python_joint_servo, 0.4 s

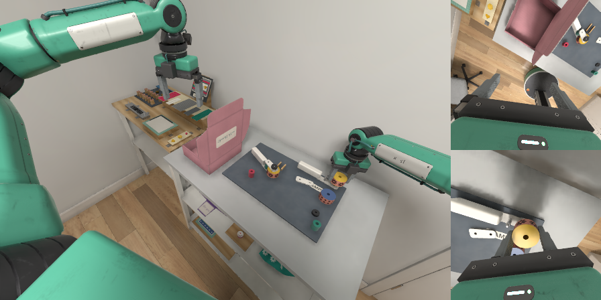R joints 85 24 -101 61 -88 76 -154, 744 -197 60, 0 0 -100, 18 -98 0, 52. L joints 127 58 -111 100 111 -98 39, 555 363 381, 0 0 -100, 0 -100 0, 110. Torso joints 640. Base. Camera 133 35 637, 68 30 -67, 40 -92 0
right.servo_j([1.476, 0.423, -1.767, 1.060, -1.533, 1.324, -2.684])
right.gripper.move(0.052)
left.servo_j([2.222, 1.015, -1.931, 1.737, 1.931, -1.714, 0.688])
left.gripper.move(0.110)
torso.move(0.640)
base.move(0.000, 0.000, 0.000)

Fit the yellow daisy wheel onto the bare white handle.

right.servo_j([1.441, 0.410, -1.773, 1.033, -1.546, 1.292, -2.693])
right.gripper.move(0.049)
